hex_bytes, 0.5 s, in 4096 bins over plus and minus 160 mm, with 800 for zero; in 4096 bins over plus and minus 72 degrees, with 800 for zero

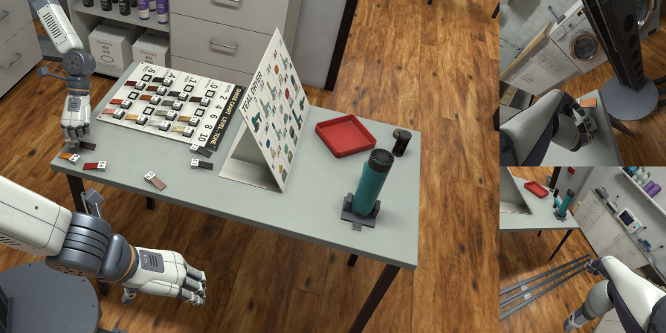R -81 740 398, 0 100 0, 96 0 27, 96, tips 15 -12 123, 21 106 124, 4 106 125, -13 107 122, -28 104 102. L -424 996 1016, 0 100 1, 3 -1 100, 20, tips 15 -22 125, 15 -71 125, 7 -44 74, -10 -40 66, -22 -39 60. Base. Camera 1827, 7 72 69, 100 -9 0

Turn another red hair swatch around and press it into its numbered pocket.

8008008008008008000008008008008008008008008008008008008008008008008057F884D8078017FAFFF8077AF7EF8078567F2800800800800800800800800800800800800
